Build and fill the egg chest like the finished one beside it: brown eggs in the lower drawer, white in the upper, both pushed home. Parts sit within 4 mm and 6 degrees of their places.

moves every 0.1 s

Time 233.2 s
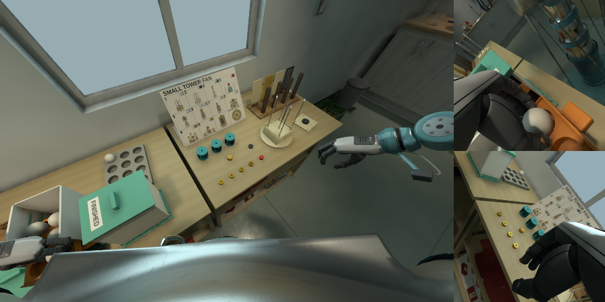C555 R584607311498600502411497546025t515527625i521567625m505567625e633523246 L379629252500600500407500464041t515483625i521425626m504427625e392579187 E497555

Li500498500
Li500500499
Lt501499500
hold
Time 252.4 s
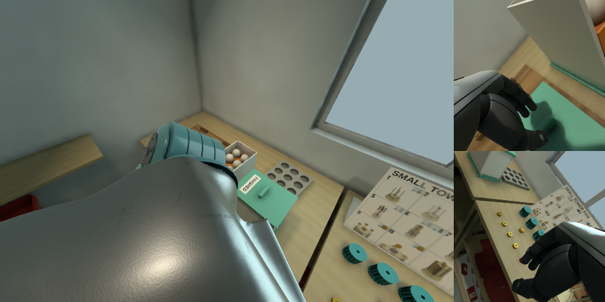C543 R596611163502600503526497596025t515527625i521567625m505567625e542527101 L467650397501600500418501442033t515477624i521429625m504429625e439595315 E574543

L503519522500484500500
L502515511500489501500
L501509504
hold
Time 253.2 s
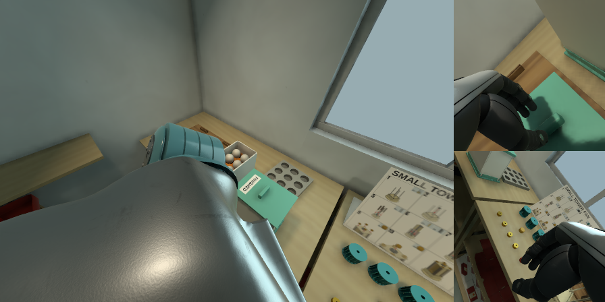C543 R596611163502600503526497596025t515527625i521567625m505567625e542527101 L468657403500600501429501429033t515477624i521429625m504429625e444597318 E574543

hold
hold
L499508500
L499515499
L500518499
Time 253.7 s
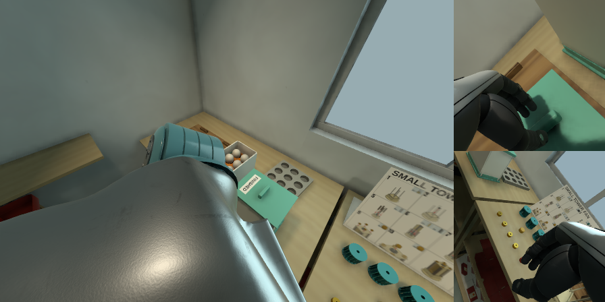C543 R596611163502600503526497596025t515527625i521567625m505567625e542527101 L468660403500600501429501429033t515477624i521429625m504429625e445598318 E574543

L500516499
L500510500
hold
hold
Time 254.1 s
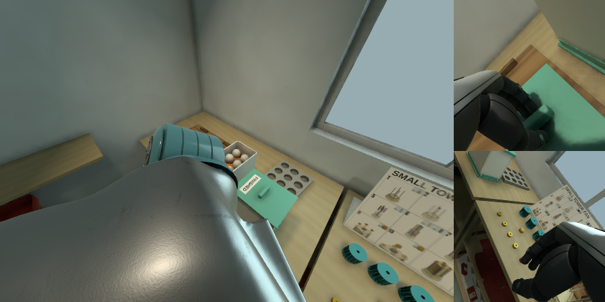C543 R596611163502600503526497596025t515527625i521567625m505567625e542527101 L468664402500600500429501429033t515477624i521429625m504429625e447599318 E574543

Lt500497500i500503500m500503500
Lt500495500i500505500m500505500
Lt500495500i500505500
Lt500496500i500505500m500505500
Lt500496500i500505500m500505500
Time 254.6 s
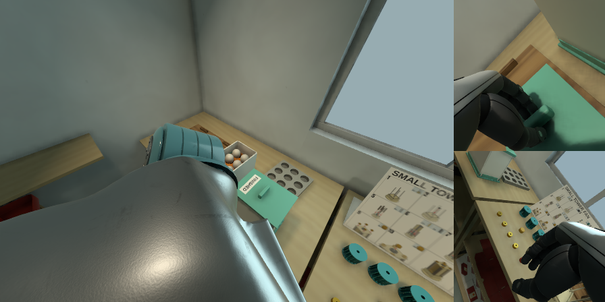C543 R596611163502600503526497596025t515527625i521567625m505567625e542527101 L468664403500600501429501429023t515472624i521434625m504434625e447599318 E574543

Lt500496500i500505500m500505500
Lt500496500i500505500m500505500
Lt500496500i500506500m500505500
Lt500496500i500506500m500505500
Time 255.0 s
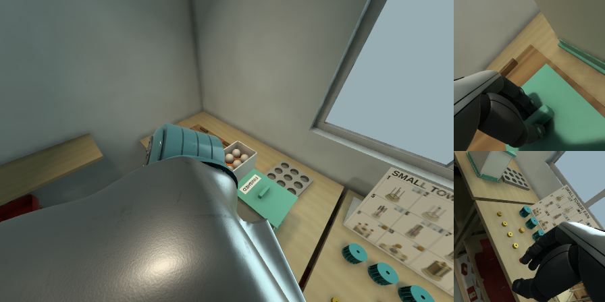C543 R596611163502600503526497596025t515527625i521567625m505567625e542527101 L468664403500600501429501429012t515468625i521440626m504440625e447599318 E574543

Lt500499500i500501500m500501500
Lt500495498i499503498m500501499
Lt501491497i499505498m500501499
L500499500t501489496i499507497m500503498
L500493500
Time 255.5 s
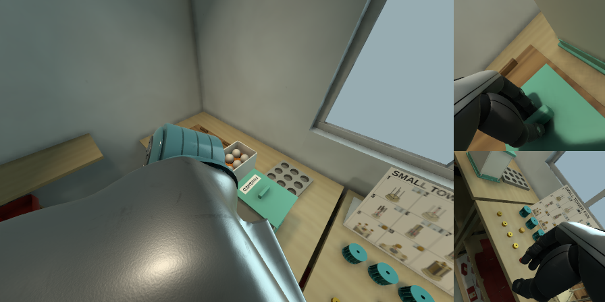C543 R596611163502600503526497596025t515527625i521567625m505567625e542527101 L468664402500600500429500429010t515466624i521442625m504441625e447599318 E574543

L500487500m500504498
L500484500i500507498e497499498
L500485500m500503499
L500491500
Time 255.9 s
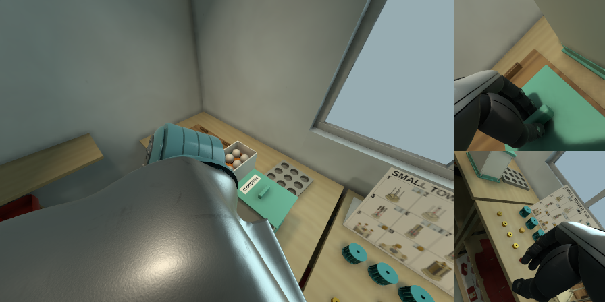C543 R596611163502600503526497596025t515527625i521567625m505567625e542527101 L468659402500600500429501429010t515466624i521442625m504442625e445599317 E574543

hold
hold
hold
L502486500
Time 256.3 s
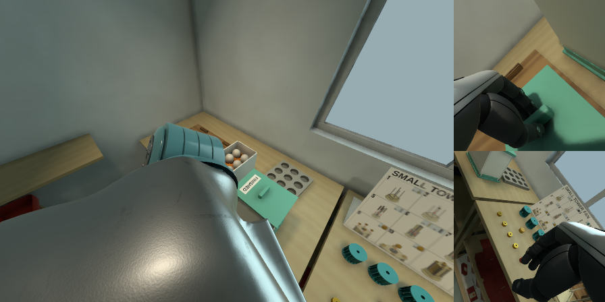C543 R596611163502600503526497596025t515527625i521567625m505567625e542527101 L468658402500600500429500429010t515466624i521442625m504441625e445598317 E574543

L504471500500501500500
L507457499
L511449497
L513445496500500499500
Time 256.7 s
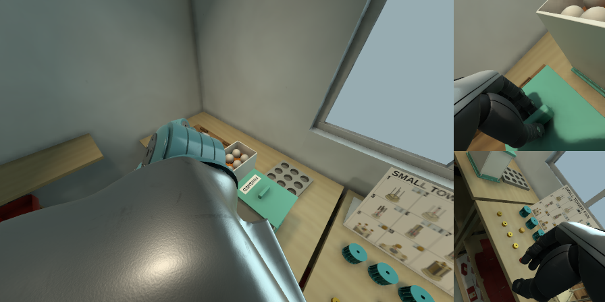C543 R596611163502600503526497596025t515527625i521567625m505567625e542527101 L472639402500600501429501430010t515466624i521442625m504441625e440595317 E574543

L514446496
L517449494
L519453492500501499500
L521463488
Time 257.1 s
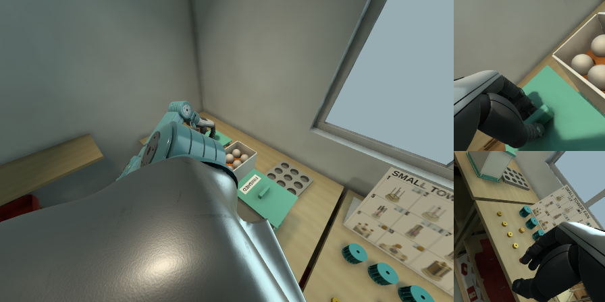C543 R596611163502600503526497596025t515527625i521567625m505567625e542527101 L479618399501600501428502430010t515466624i521442625m504441625e436590319 E574543

L524472484500500499500
L531479478500500499500
L538484472500501499500
L543488467500502499500
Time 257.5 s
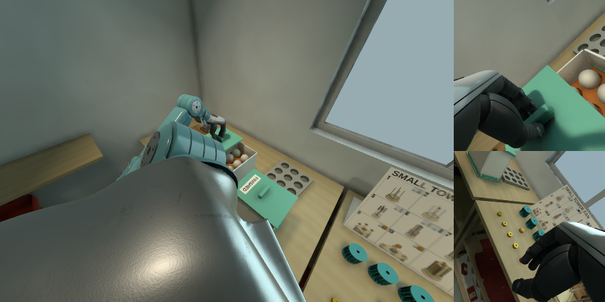C543 R596611163502600503526497596025t515527625i521567625m505567625e542527101 L493610388502600502428503431010t515466624i521442625m504441625e436590319 E574543

L543492466
L539499469500501499500
L532506474
L520513484
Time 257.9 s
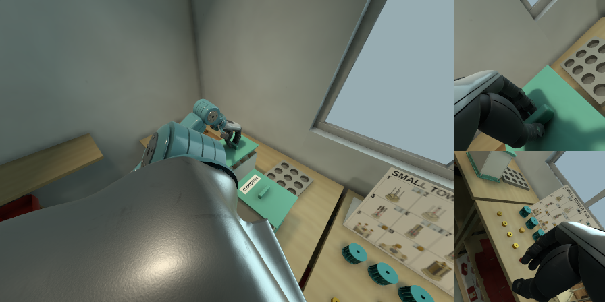C543 R596611163502600503526497596025t515527625i521567625m505567625e542527101 L508610376503600502427503432010t515466624i521442625m504441625e439594318 E574543

L509517493t500491498
L502512498
hold
L500500500500500499500
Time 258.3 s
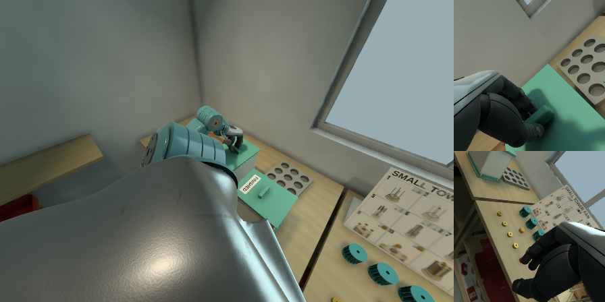C543 R596611163502600503526497596025t515527625i521567625m505567625e542527101 L509614375503600502427503432010t515467624i521442625m504441625e440596315 E574543

hold
hold
L500503501499499501500
L500507501499498501500
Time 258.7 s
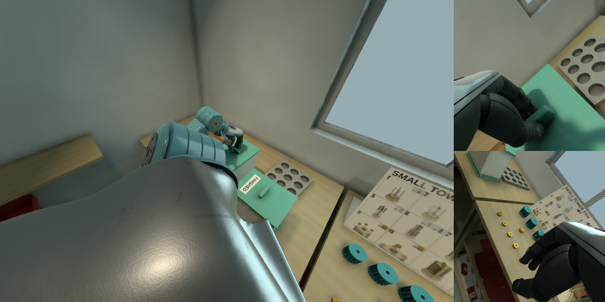C543 R596611163502600503526497596025t515527625i521567625m505567625e542527101 L509615375503600501428503431010t515467624i521442625m504441625e440596315 E574543

L500508500499498501500
L500508500
L500508500
L500508500t500492498i500505498m500503499
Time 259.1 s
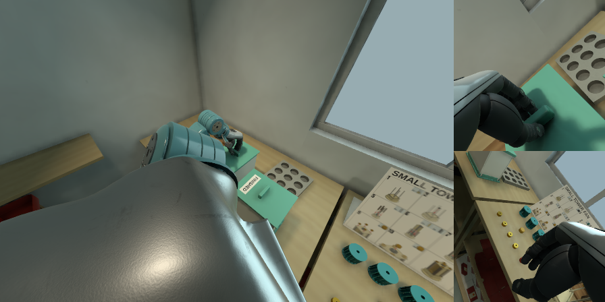C543 R596611163502600503526497596025t515527625i521567625m505567625e542527101 L509619375502600500429502430010t515467624i521442625m504441625e441597314 E574543

Lt500497499i500502499m500501499
Lt500501500i500499500m500499500
Lt500501500i500499500m500499500
Lt500502500i500498500m500498500
Lt500502500i500498500m500497500
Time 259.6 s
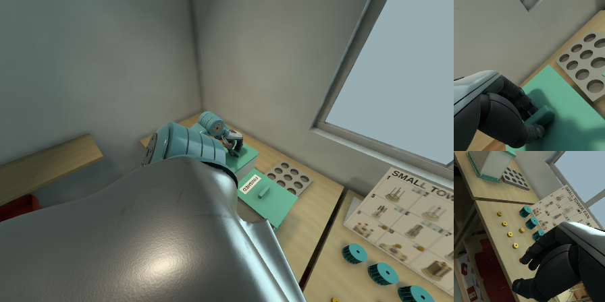C543 R596611163502600503526497596025t515527625i521567625m505567625e542527101 L509620375502600500429502430014t515469624i521440625m504440625e441597314 E574543

Lt500505500i500493500m500494500
Lt500507500i500490500m500491500
Li500492500m500493500
hold
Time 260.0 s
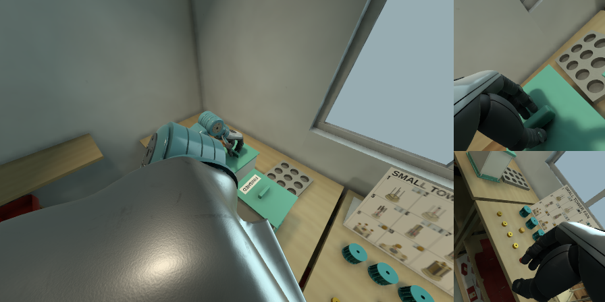C543 R596611163502600503526497596025t515527625i521567625m505567625e542527101 L509620375502600500429502430029t514475624i521431625m504431625e441597314 E574543

hold
hold
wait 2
L500488500
L500476499t501502500i500498500m500498500
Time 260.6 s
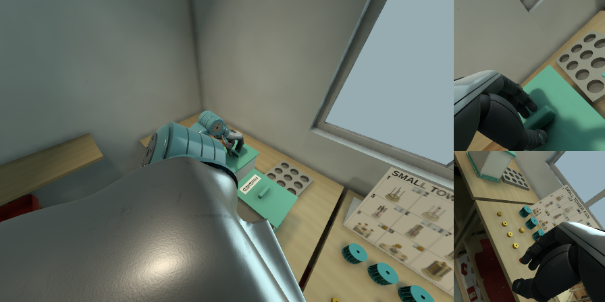C543 R596611163502600503526497596025t515527625i521567625m505567625e542527101 L509618375502600500429502430031t514476624i521430625m504430625e440597315 E574543

L498470493t501508500i500492500m500492500
L496469487t500513500i500487500m500487500
L495470480t500517500i500484500m500484500
L494473475t500513500i500488500m500488500e496498499
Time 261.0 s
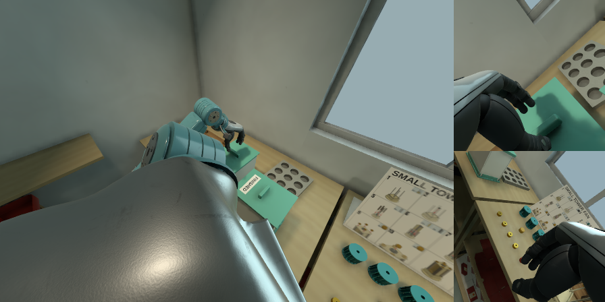C543 R596611163502600503526497596025t515527625i521567625m505567625e542527101 L508605370503600501429502430056t515488625i521417626m504417625e439594317 E574543

L493482474e496501493
L493491477
L496497486
L499499495
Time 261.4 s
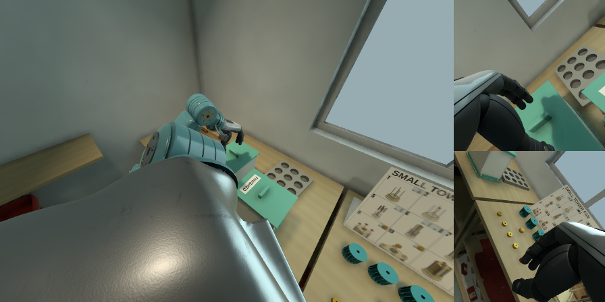C543 R596610163502600503526497596025t515527625i521567625m505567625e542527102 L506599361503600501429502430070t515496624i521411626m504411625e437594314 E574543

hold
hold
hold
hold
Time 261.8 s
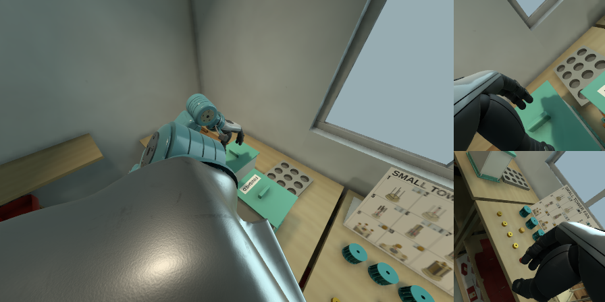C543 R596610163502600503526497596025t515527625i521567625m505567625e542527101 L505599361502600500429502430070t515496624i521411626m504411625e437594314 E574543

hold
hold
hold
hold
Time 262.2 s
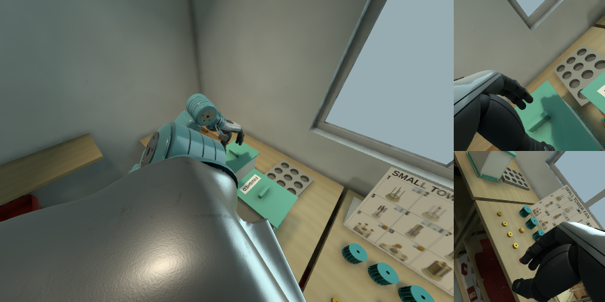C543 R596610163502600503526497596025t515527625i521567625m505567625e542527101 L505599361502600500429502430070t515496624i521411626m504411625e437594314 E574543

hold
hold
hold
hold
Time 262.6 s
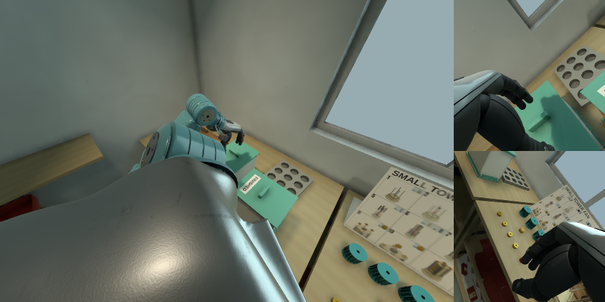C543 R596610163502600503526497596025t515527625i521567625m505567625e542527101 L506599361502600500429502430070t515496624i521411626m504411625e437594314 E574543

done
